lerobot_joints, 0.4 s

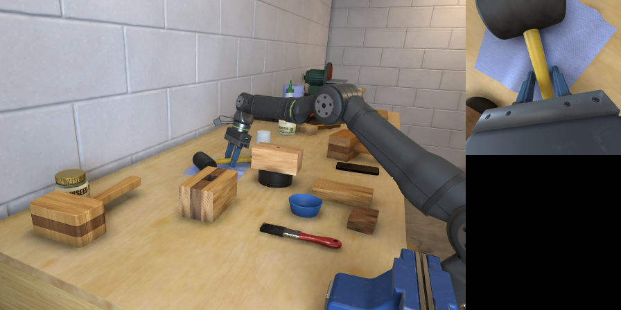R joints 32 70 24 18 84 93, 725 -360 918, 18 24 -95, 80 -60 0, 37. Camera 232 673 1318, 40 -86 -31, -90 -43 3
{"j1.pos": 31.9, "j2.pos": 70.3, "j3.pos": 23.9, "j4.pos": 17.7, "j5.pos": 84.3, "j6.pos": 93.1, "grip.pos": 33}

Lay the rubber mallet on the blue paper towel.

{"j1.pos": 32.7, "j2.pos": 68.9, "j3.pos": 21.4, "j4.pos": 17.6, "j5.pos": 88.3, "j6.pos": 93.6, "grip.pos": 70}
